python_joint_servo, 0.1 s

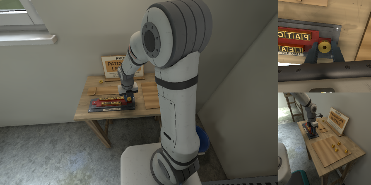R joints -22 17 125 0 38 -167, 442 156 843, 1 0 -100, 16 -99 0, 29. Torso joints 391. Camera 1 141 1419, 64 -7 -76, -11 -99 0
arm.servo_j([-0.390, 0.295, 2.178, -0.005, 0.664, -2.906])
arm.gripper.move(0.029)
torso.move(0.391)

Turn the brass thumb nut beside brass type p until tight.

arm.servo_j([-0.389, 0.293, 2.178, -0.001, 0.664, -2.607])
arm.gripper.move(0.000)
